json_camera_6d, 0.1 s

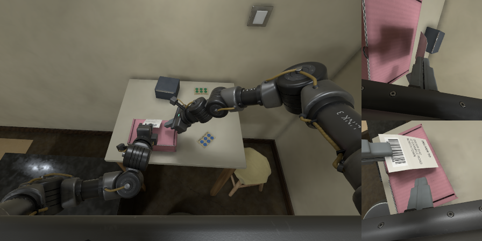R -59 20 793, -66 27 70, 24 -80 54, 0. L -128 28 750, 5 -43 90, 3 -90 -43, 0. Base. Head 0 56. Camera 789, 0 -56 -83
{"right": {"position": [-0.059, 0.020, 0.793], "rotation": [-0.715, -0.527, -0.460, 0.244, -0.804, 0.542], "gripper": 0.000}, "left": {"position": [-0.128, 0.028, 0.750], "rotation": [-0.998, -0.047, 0.029, 0.030, -0.901, -0.433], "gripper": 0.000}, "base": [0.000, 0.000, 0.000], "head": [0.000, 0.980]}

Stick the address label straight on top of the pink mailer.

{"right": {"position": [-0.059, 0.020, 0.793], "rotation": [-0.714, -0.527, -0.460, 0.244, -0.804, 0.542], "gripper": 0.000}, "left": {"position": [-0.128, 0.039, 0.760], "rotation": [-0.998, -0.048, 0.028, 0.031, -0.901, -0.433], "gripper": 0.000}, "base": [0.000, 0.000, 0.000], "head": [0.000, 0.979]}
